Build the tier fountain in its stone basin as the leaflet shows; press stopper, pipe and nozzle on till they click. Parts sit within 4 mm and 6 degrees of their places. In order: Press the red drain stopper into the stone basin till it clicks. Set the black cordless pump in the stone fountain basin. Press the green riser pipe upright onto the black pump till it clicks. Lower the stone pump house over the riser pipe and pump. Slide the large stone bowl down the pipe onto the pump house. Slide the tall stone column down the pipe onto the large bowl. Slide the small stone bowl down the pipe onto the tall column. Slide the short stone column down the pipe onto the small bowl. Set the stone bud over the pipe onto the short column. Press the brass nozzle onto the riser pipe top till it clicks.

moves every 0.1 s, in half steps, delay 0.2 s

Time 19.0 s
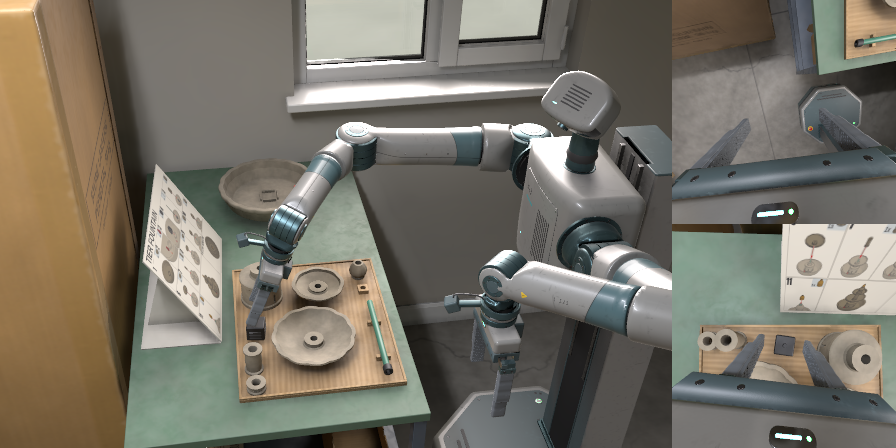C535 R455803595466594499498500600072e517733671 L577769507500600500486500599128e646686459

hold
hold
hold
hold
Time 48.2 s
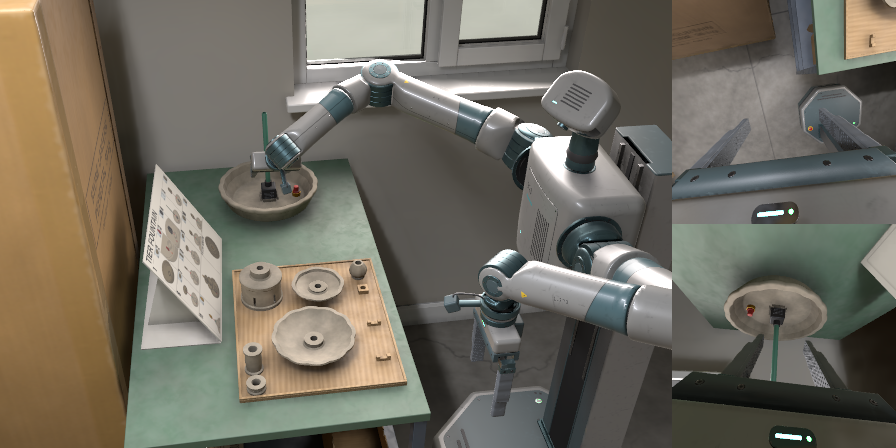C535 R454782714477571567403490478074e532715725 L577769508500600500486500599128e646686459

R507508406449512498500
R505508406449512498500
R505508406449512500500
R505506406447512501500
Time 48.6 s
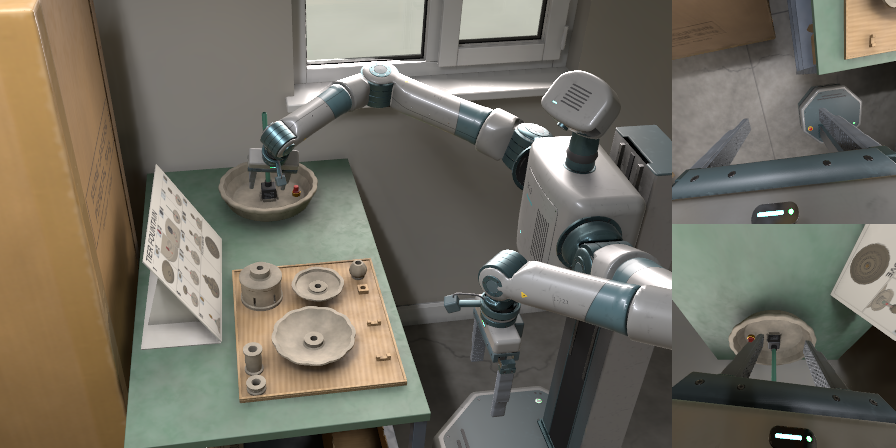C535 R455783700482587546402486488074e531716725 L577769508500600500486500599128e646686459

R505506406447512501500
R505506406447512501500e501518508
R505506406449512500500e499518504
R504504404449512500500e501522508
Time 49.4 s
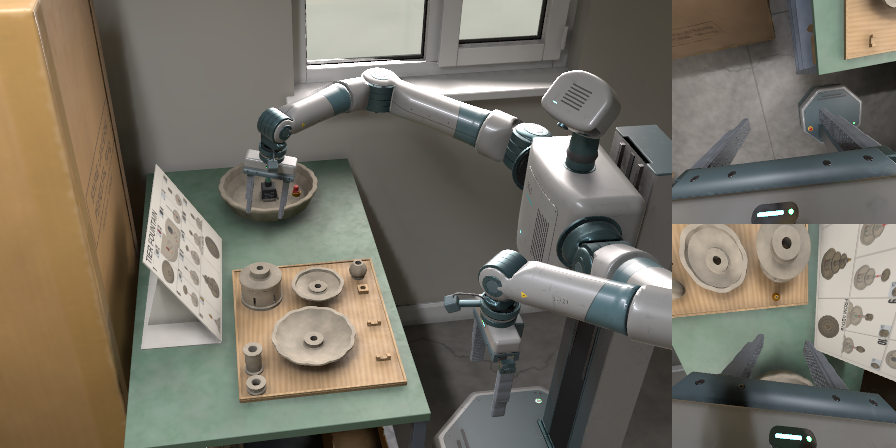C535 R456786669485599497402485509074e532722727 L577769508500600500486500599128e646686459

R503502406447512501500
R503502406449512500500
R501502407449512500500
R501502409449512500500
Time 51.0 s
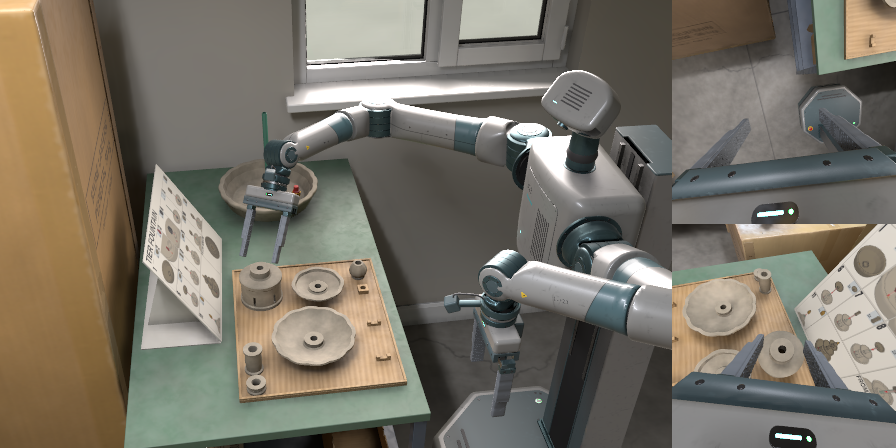C535 R456791630480577439405500530074e532742729 L577769508500600500486500599128e646686459

hold
hold
R502512502e497500496
R502528502
R502538502
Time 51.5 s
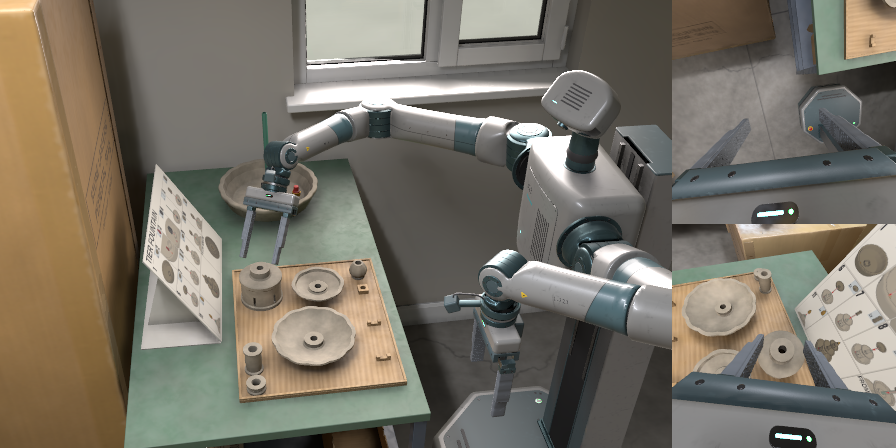C535 R456791630480577439405500530074e532743729 L577769508500600500486500599128e646686459

R502540502
R502530502
R502522502
hold
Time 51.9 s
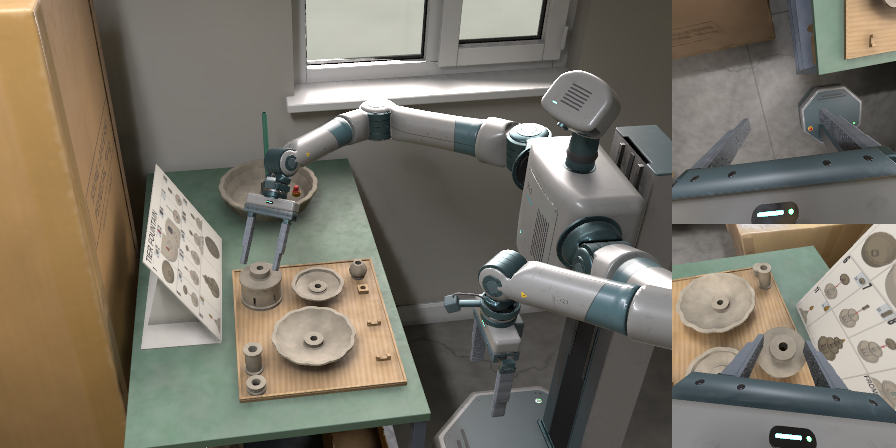C535 R456798630480577439405500530074e532745729 L577769508500600500486500599128e646686459

hold
hold
R502498500500500500460
R502498500500500500460
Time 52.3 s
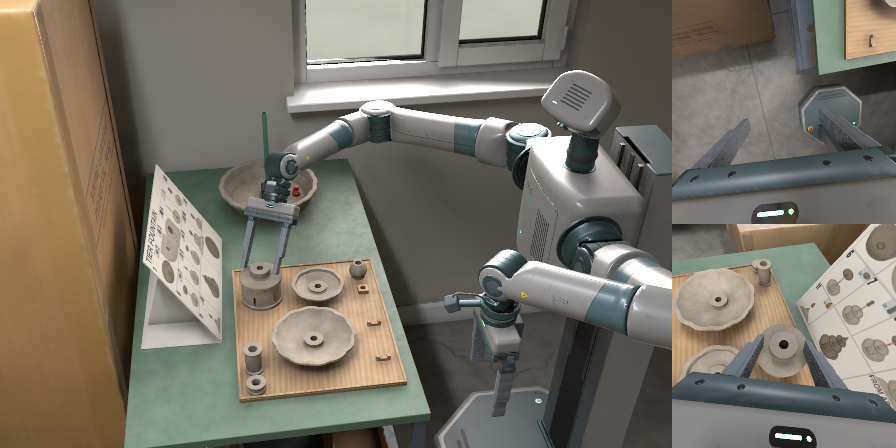C535 R456799630480577439405500530074e532746729 L577769508500600500486500599128e646686459

R502498500500500500460
R502498502500500500490
R502498502500500500490
R502498502500500500490
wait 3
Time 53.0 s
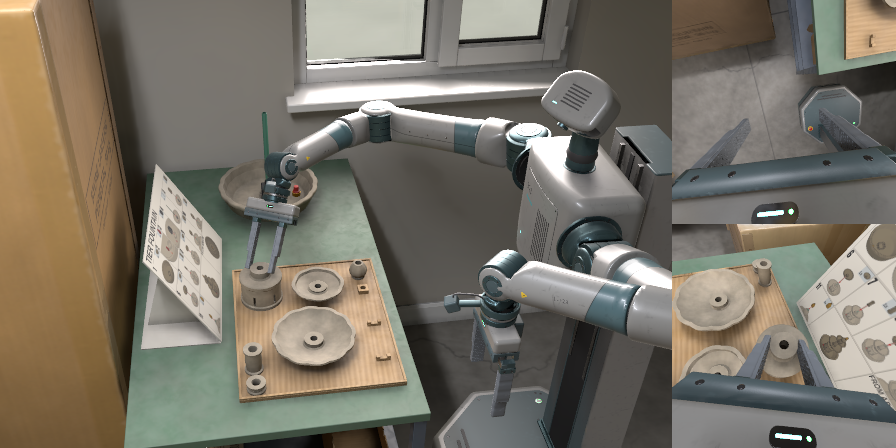C535 R456799630481577439405500530050e532746728 L577769508500600500486500599128e646686459

hold
R501480504
R501456508500502500500
R500424524500504500500
R499394543498508500500
R499378567498518502500
R496374588498530502500
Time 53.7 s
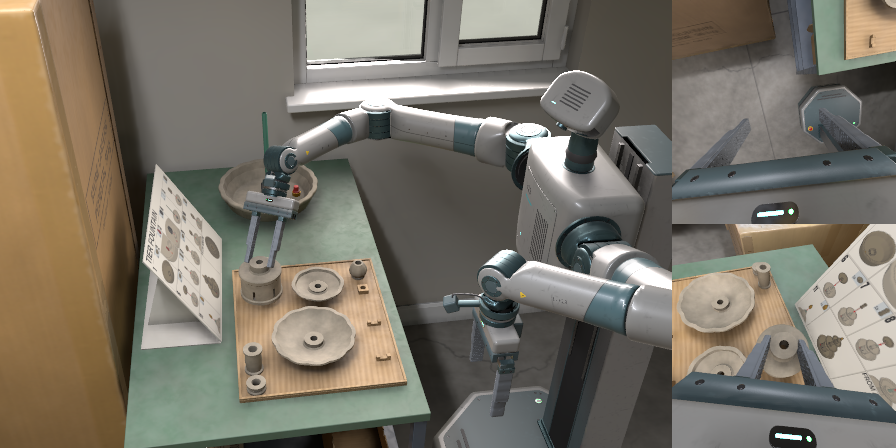C535 R456792632480577440405500532050e533741730 L577769508500600500486500599128e646686459

R495378602498540502500
R494384610498544500500
R493390617498546500500e550444559
R493392619498548500500e552444554
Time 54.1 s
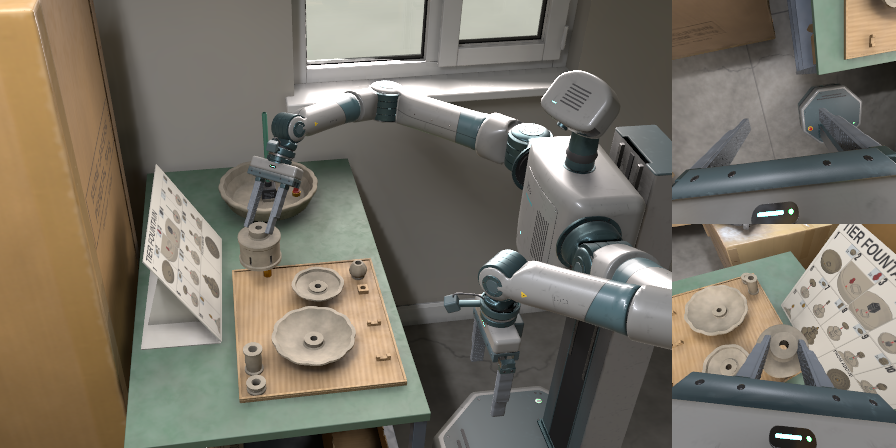C535 R455773647469577444413499549050e540732740 L577769508500600500486500599128e646686459

R494396623498548500500e553448552
R495398627498548500500
R495402631500548500500
R495406631500548502500
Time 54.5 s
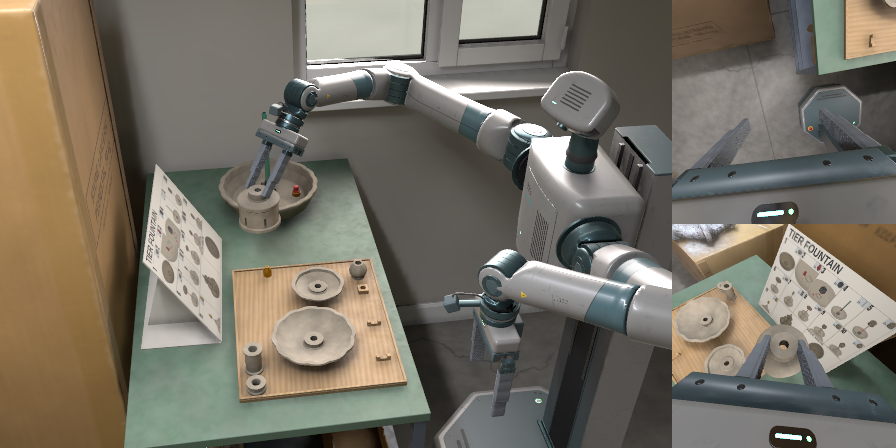C535 R453757666456577454428500569050e548724749 L577769508500600500486500599128e646686459

R494408633500548502500
R496410634498548502500
R497414638498548500500
R497418640498548500500e534472521
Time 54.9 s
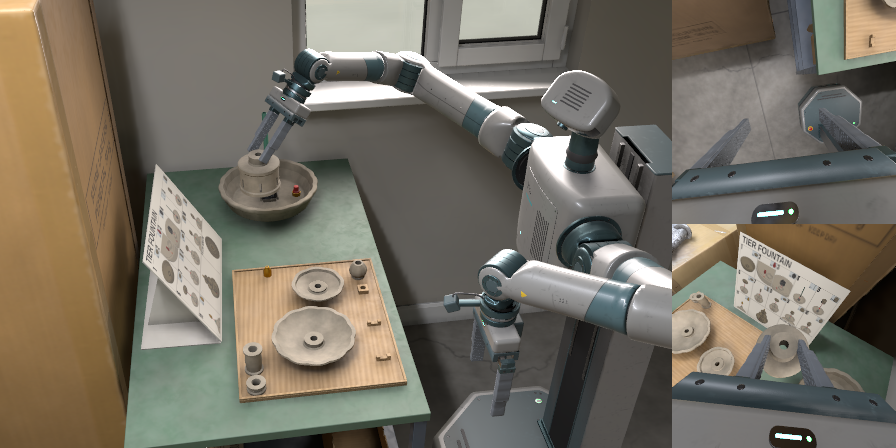C535 R452744686445577467449500586050e555719755 L577769508500600500486500599128e646686459

R497422642500550502500e529474517
R498424644500550502500e527472514
R498430646500548502500e522476511
R500438646500548502500e520478509
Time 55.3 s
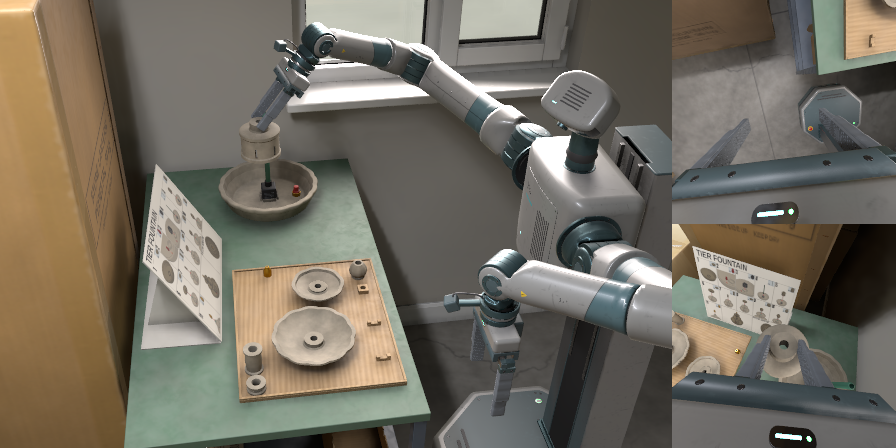C535 R451732709438577483473500596050e561715758 L577769508500600500486500599128e646686459

R501450638500542502500
R500460624500536502500
R501472601500526502500
R501480581500518500500
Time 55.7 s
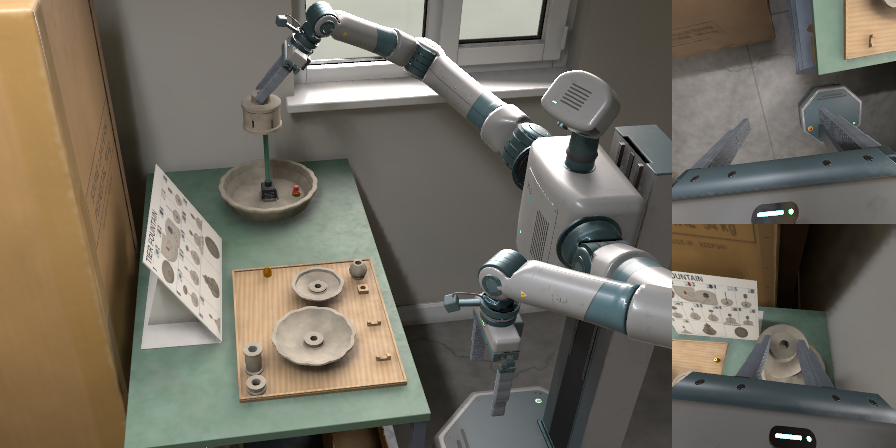C535 R450724731436577497496500600050e564712760 L577769508500600500486500599128e646686459

R502488559
R503492544
R503494530500502502500
R504494522
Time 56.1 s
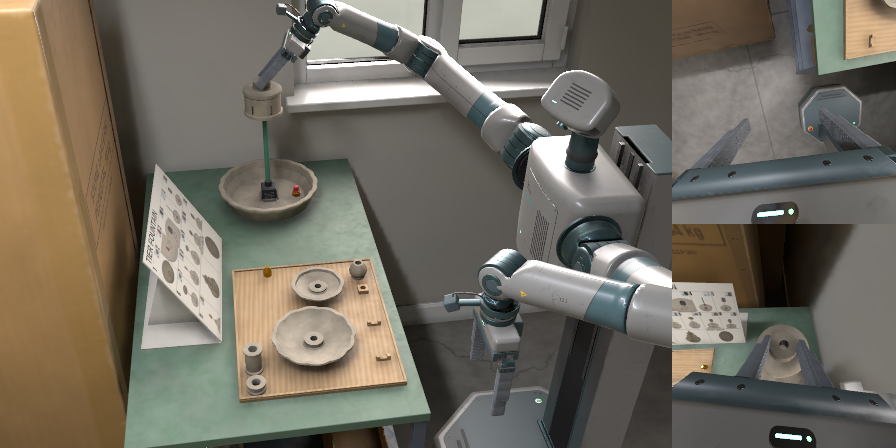C535 R450723742436577502504501600050e565712760 L577769508500600500486500599128e646686459

R503494516
R504494510
R503494506
hold
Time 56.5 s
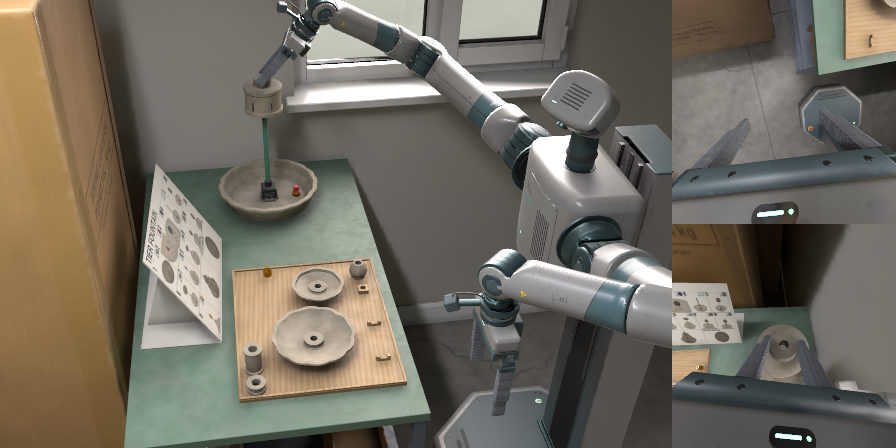C535 R450723745436577502505501600050e566712761 L577769508500600500486500599128e646686459

hold
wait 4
R505490495
hold
hold
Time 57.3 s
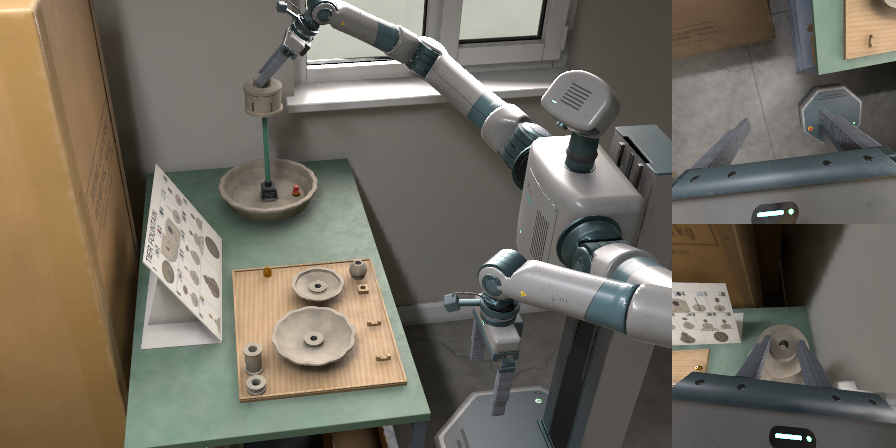C535 R450723746436577502505501600050e566713761 L577769508500600500486500599128e646686459

hold
hold
R504504497
R504516497502500502500
R504528497
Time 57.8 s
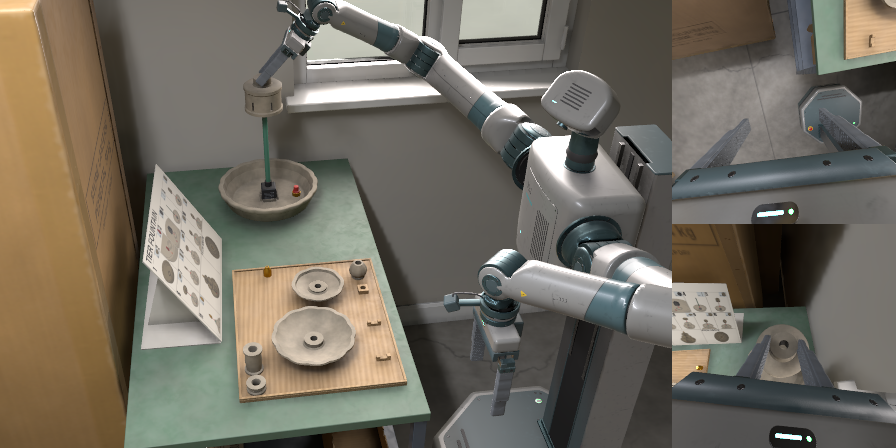C535 R450723746436577502505501600050e566712761 L577769508500600500486500599128e646686459

R504536497
R506544497
R506554497
R506570499
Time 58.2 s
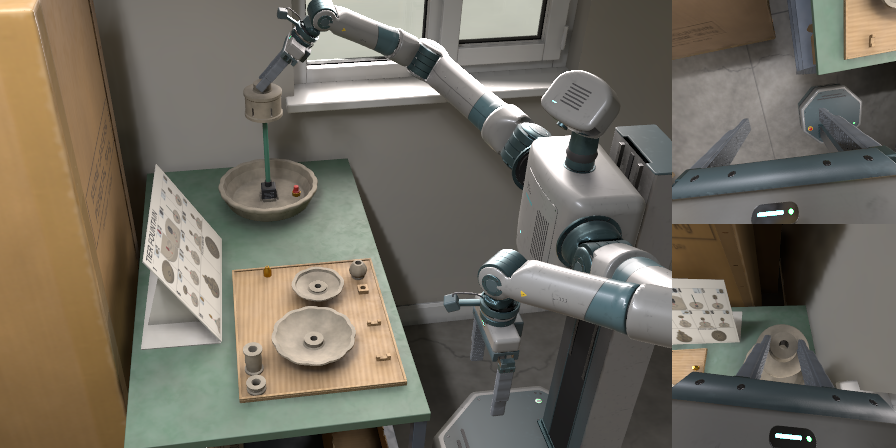C535 R450729745436576503505500600050e567715762 L577769508500600500486500599128e646686459

R504586499e519530517
R504600499
R504608499
R506610497
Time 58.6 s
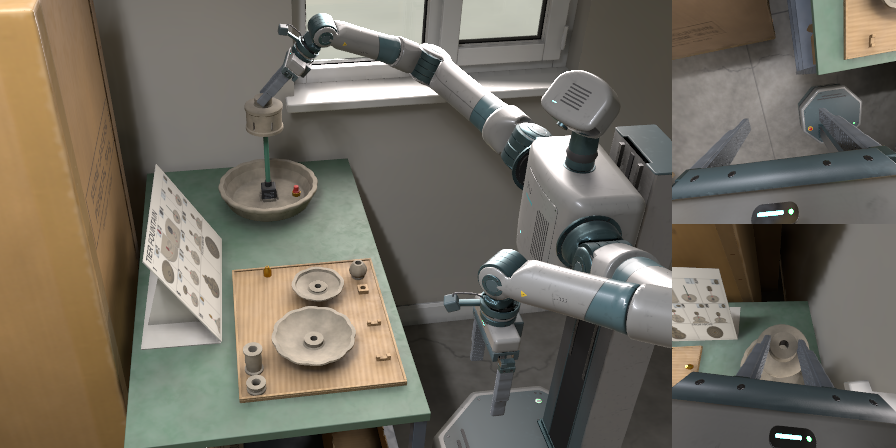C535 R449742746435576503505500600050e570720765 L577769508500600500486500599128e646686459

R506610497
R506608497
R506608499
R506610499
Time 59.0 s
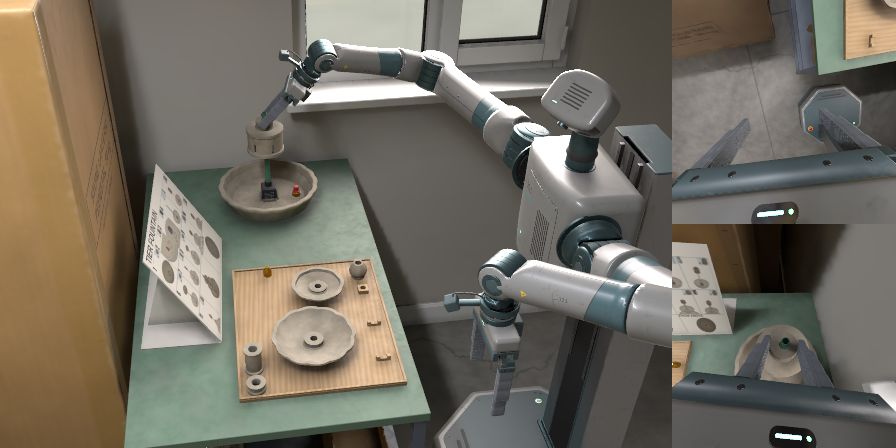C535 R449760745435576503505500600050e573727768 L577769508500600500486500599128e646686459

R506610499
R506610497e502526502
R506606499e498522500
R506596497e496520499
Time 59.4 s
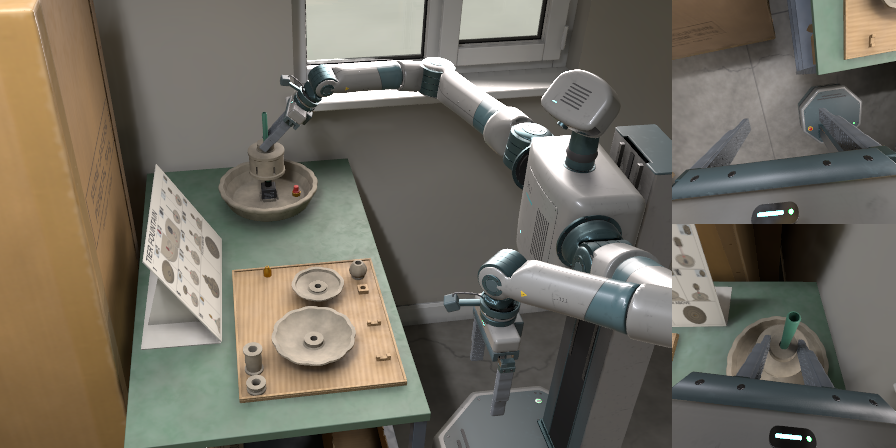C535 R449779746435576503505500600050e575732769 L577769508500600500486500599128e646686459

R506582499e493518497
R506564497
R504548499500500500524
R504528499
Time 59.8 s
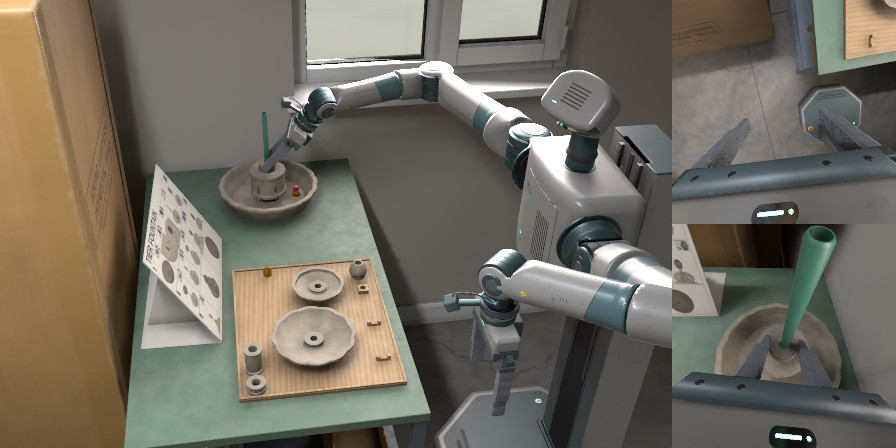C535 R450794745435576503505500600050e575735769 L577769508500600500486500599128e646686459

R504516499
hold
hold
hold
